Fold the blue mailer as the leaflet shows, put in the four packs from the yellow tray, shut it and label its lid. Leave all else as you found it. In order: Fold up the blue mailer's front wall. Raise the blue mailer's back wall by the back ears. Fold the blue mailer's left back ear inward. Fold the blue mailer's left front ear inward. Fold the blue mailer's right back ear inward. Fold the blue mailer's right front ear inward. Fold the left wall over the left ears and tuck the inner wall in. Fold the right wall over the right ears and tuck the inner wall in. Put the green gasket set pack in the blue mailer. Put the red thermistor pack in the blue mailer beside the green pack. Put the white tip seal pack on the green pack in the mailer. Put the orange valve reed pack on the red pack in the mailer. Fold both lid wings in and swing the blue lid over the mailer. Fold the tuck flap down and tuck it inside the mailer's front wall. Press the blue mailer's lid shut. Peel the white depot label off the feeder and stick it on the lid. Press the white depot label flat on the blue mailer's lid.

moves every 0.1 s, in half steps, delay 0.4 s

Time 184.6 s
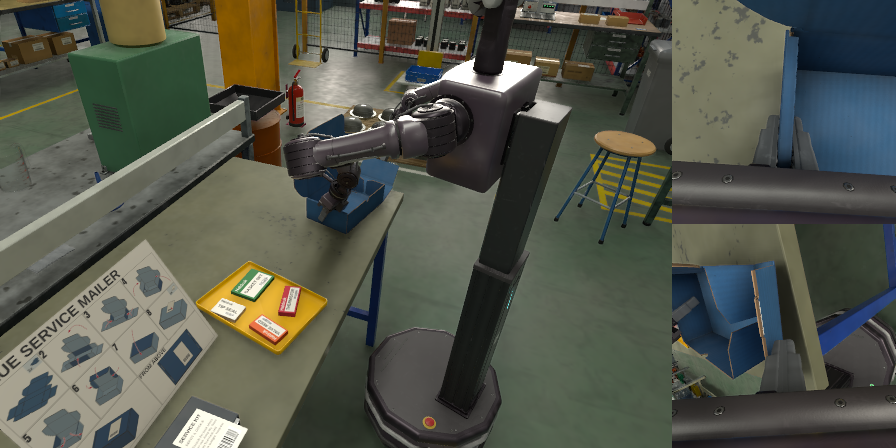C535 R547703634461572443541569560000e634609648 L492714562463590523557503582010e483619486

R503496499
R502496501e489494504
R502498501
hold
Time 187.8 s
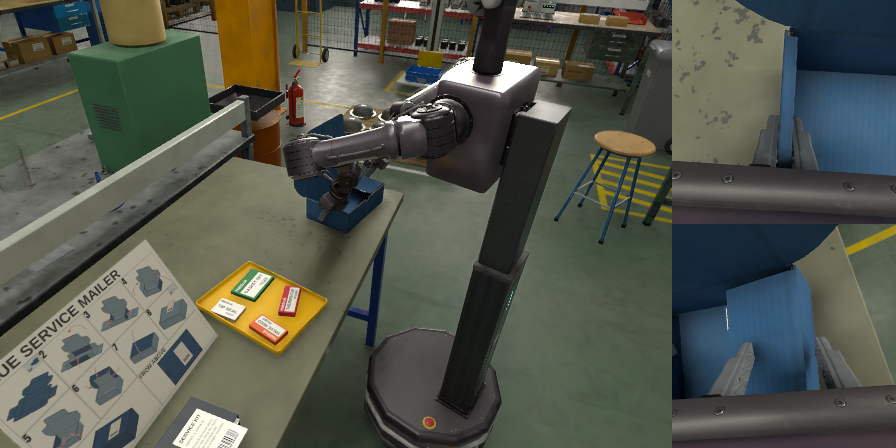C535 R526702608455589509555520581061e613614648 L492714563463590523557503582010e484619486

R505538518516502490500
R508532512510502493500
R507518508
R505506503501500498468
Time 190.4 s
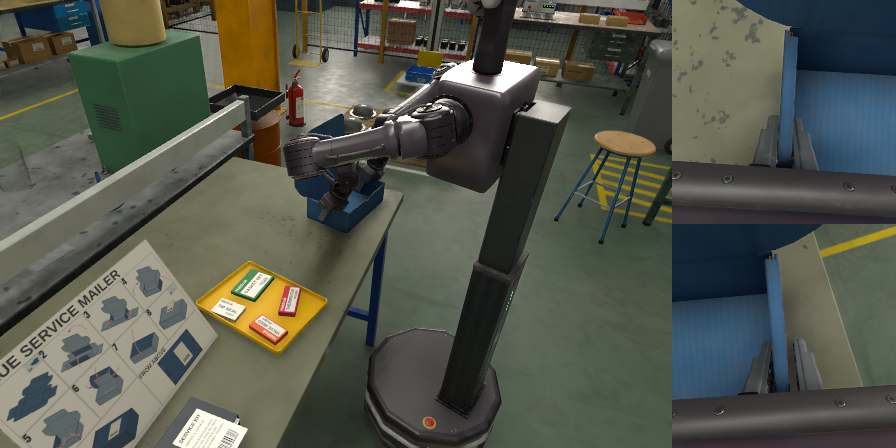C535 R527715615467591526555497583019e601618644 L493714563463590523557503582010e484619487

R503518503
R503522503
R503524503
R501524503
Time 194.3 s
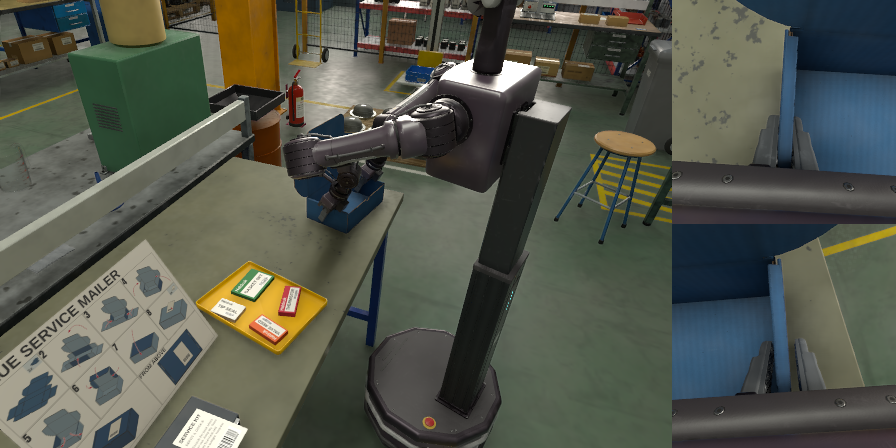C535 R526715615467591524555498583021e600617644 L492714563463590523557503582010e484619487

R500500500501500503497
hold
R501502503502502501497
hold
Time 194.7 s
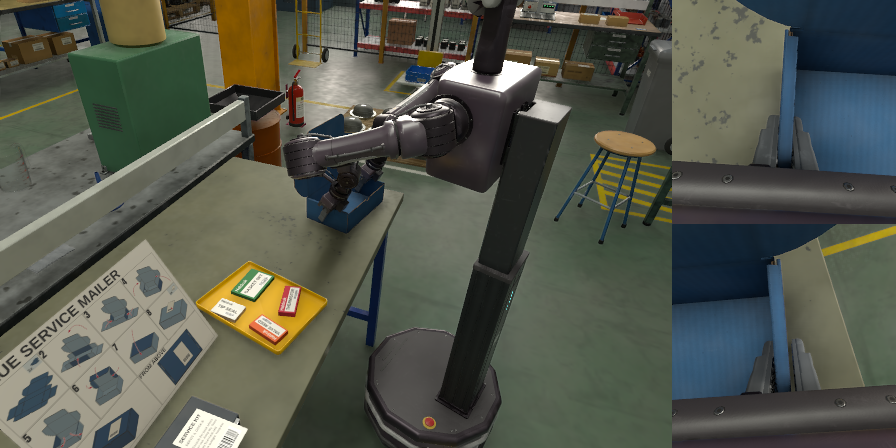C535 R526715615467591524555498583015e600617644 L492714563463590523557503582010e484619487

hold
hold
R502510501
R502516501
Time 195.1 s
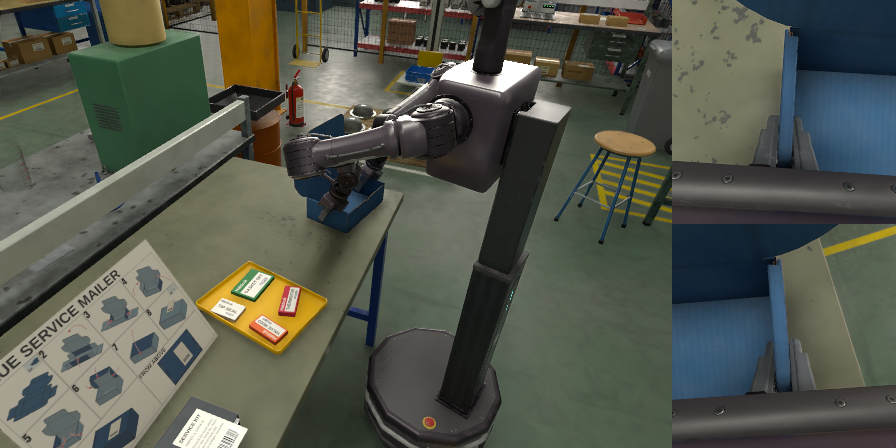C535 R526715614466591524555499583009e600617644 L492714563463590523557503582010e484619487

R502524501
R501530503
R502538501
R501544503504500502518
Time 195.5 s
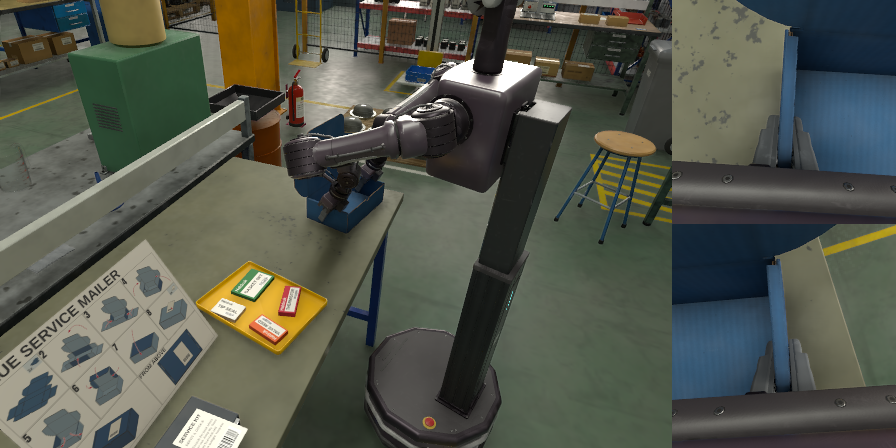C535 R526715614466591524556499583010e600618644 L493714563463590523557503582010e484619487

R501544503504500502500
hold
R500540504
hold
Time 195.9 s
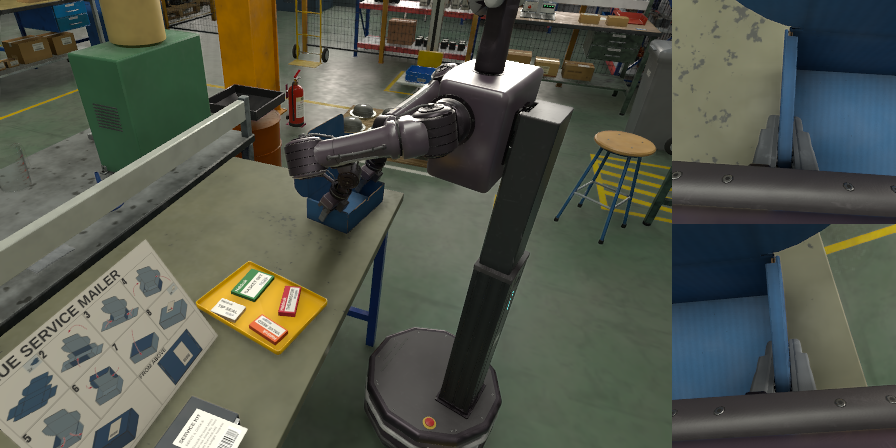C535 R526716614467592523555499583010e600618643 L493714562463590523557503582010e484619487

hold
R497532505
R495524506
R495512506
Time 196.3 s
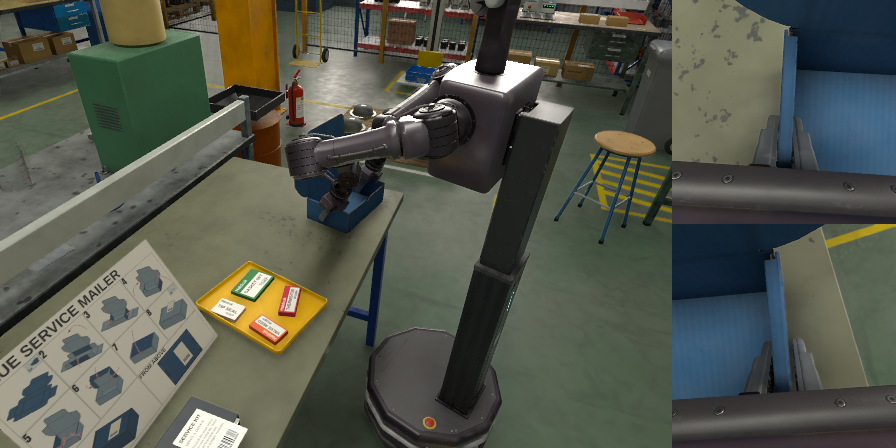C535 R526717614470593521555499583028e599618643 L493714562463590523557503582010e484619487

R495500506
R496490505
R497480503
R498474499503500508500
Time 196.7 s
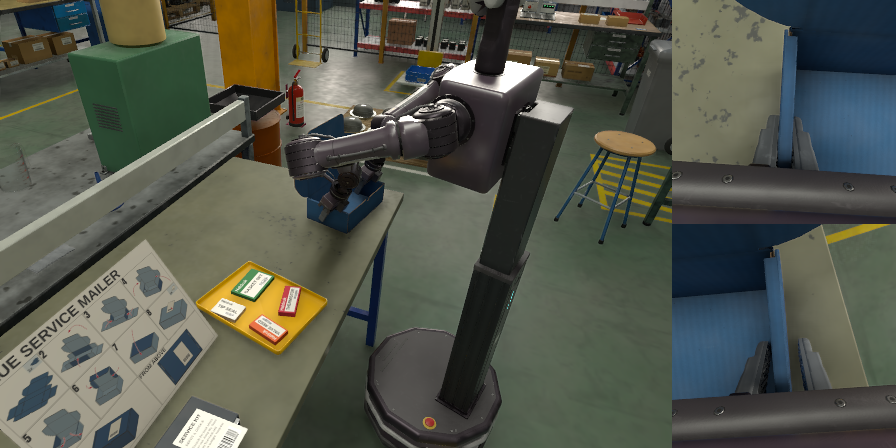C535 R526717614470593521555498583028e599618643 L493714562463590523557503582010e484619487

R501480498499500506500
R503492499
hold
hold
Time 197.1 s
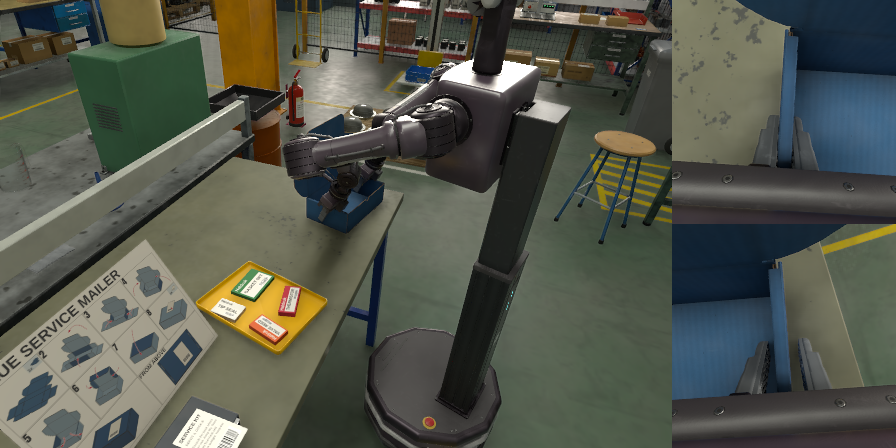C535 R526713615467591524555499583028e601617644 L492714563463590523557503582010e484619486

R497498488 L497500488497502501506
R492496474500500500505 L492500474
R487494457e459504483 L483500457497500501500
R482492443502500501508 L475500444497498501500
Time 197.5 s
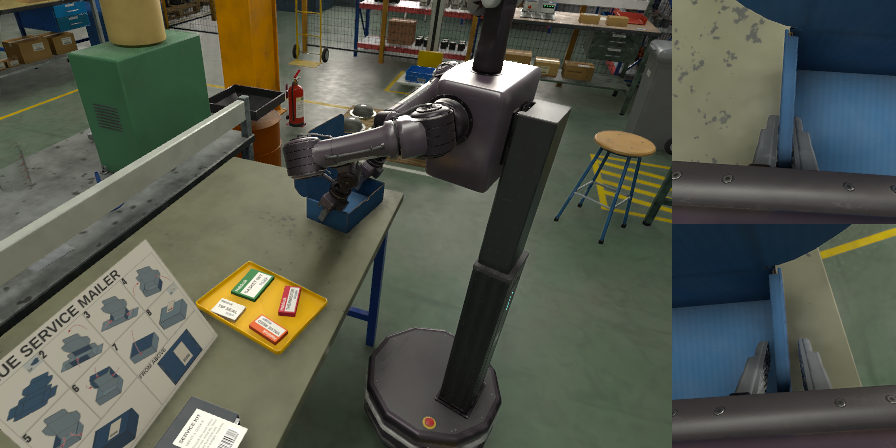C535 R526712615465591523555500583028e602616644 L492714563463590523557503582010e484619487

R479492435 L471500438
R479494435500502500504 L474500437498498499500
R479492437 L476500438
R480492438500500500503 L476500438
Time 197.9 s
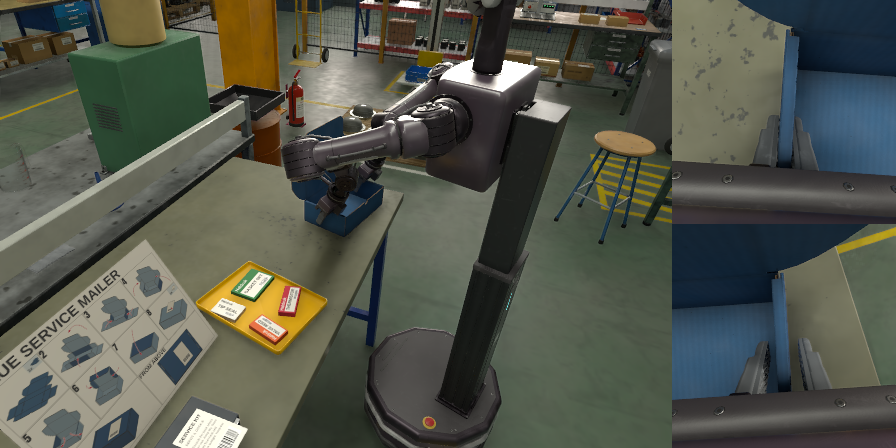C535 R523711608465591523555500583032e597617643 L490714556463590523557502582009e483617480

R483492437 L475498440
R483492441500500500500 L478500443498498499500
R488494455 L484500457
R492496470500500500497 L491498472500498500524
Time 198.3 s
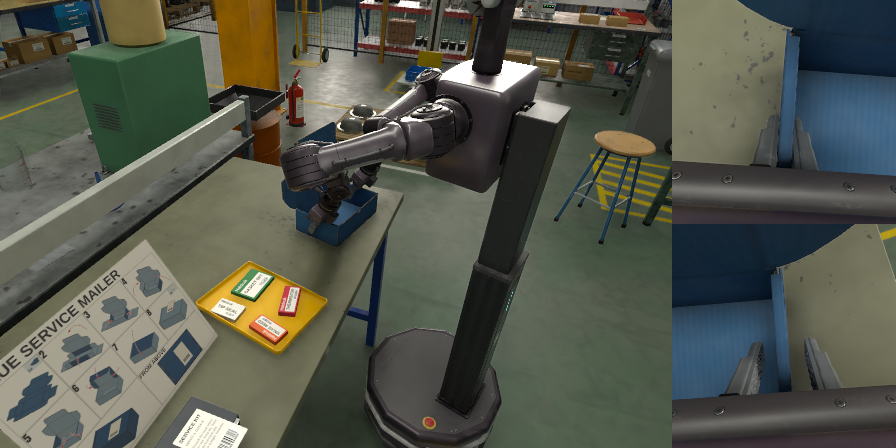C535 R518709594465591524556500583043e586621636 L484714543464590523557502582009e485613465

R497498488500500500497 L497498488
R503500499500500500497 L502500496497500501500
hold
R502498501500500500497
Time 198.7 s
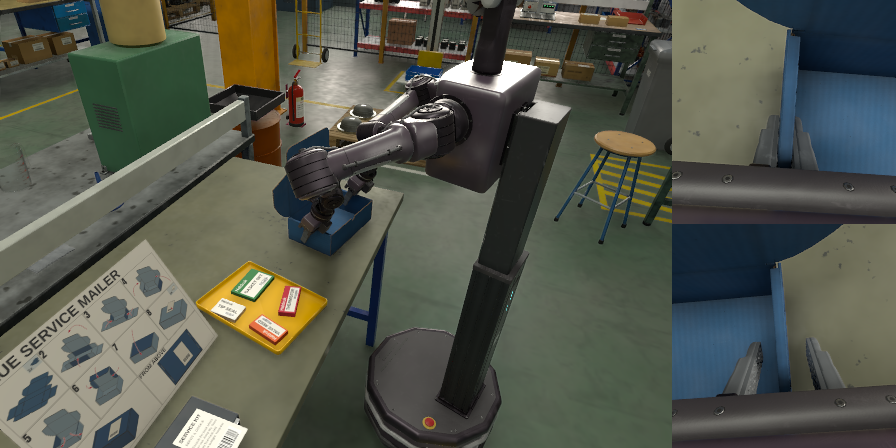C535 R514708581465591524556499583043e575624626 L479714531464591523556501583009e490610450

R503498499 L502498501
R503494497500500500496e496492500 L503494499
R508476497e491474505 L507472494
R513454500498500499500e488452508 L511446490
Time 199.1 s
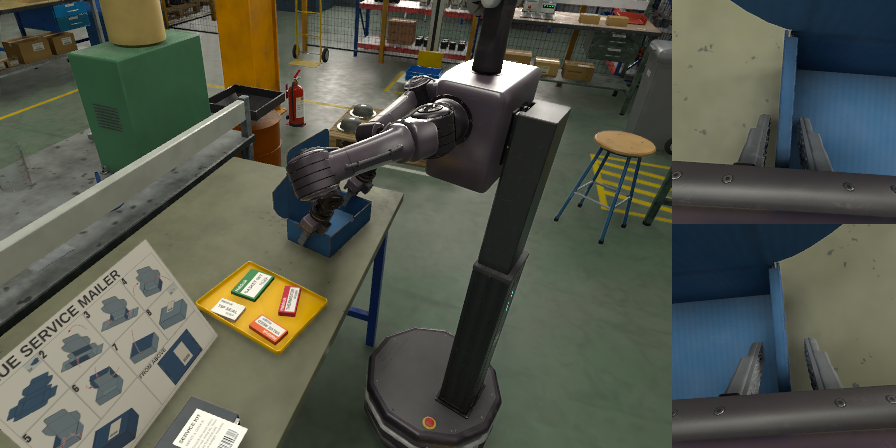C535 R514708581466591524556499583037e575624626 L479714531464591522556502583033e490610450

R526438510494500493500e493422519 L507422479496500494500
R536432528492500488504e508404530 L497410468492500490513
R545444556491500487500e537400544 L472420456488500483500
R551464581491500487509e561410553 L447442449487500481522e515474476
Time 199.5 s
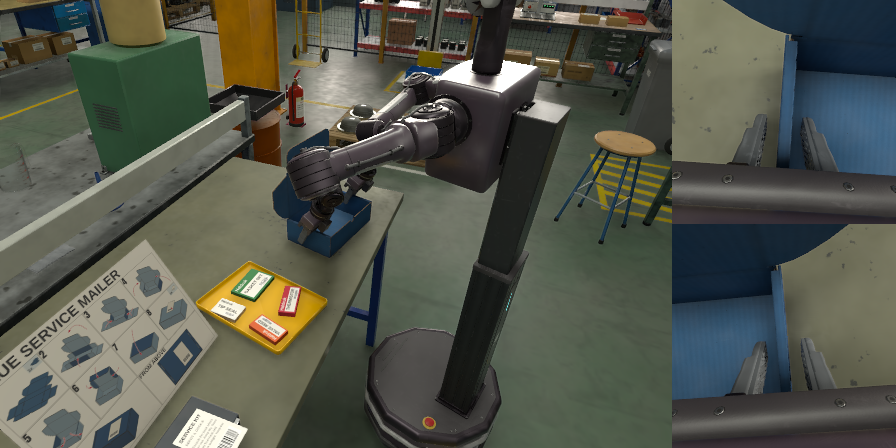C535 R515703581466591523556500583033e573618627 L480708529464591522556502583033e492608447

R553478595492500488500e580442555 L441462455488498483500
R554486602494500493512e596472554 L450478466491500487500e500490500
R555494605495500496500 L473490483
R557494601498500495505
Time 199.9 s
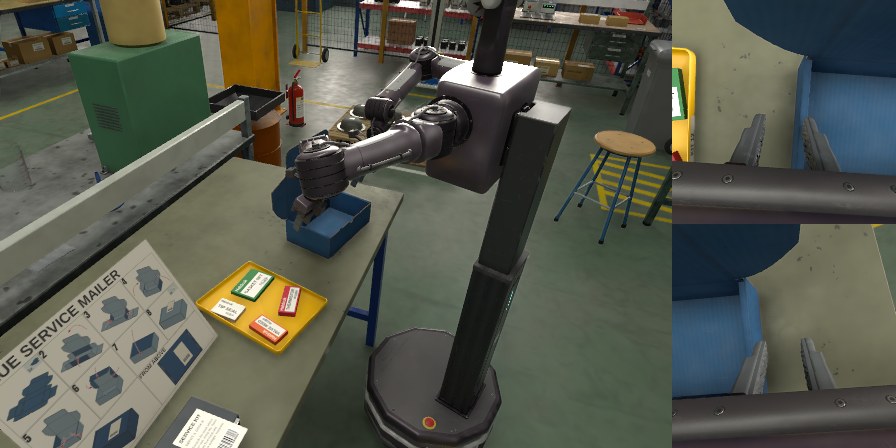C535 R524691592474595517555500583036e581597636 L473691520475596515556502583051e496601439

R555492596498500495500 L501496498
R550494592497500497500
R539494573497500497500
R528496553
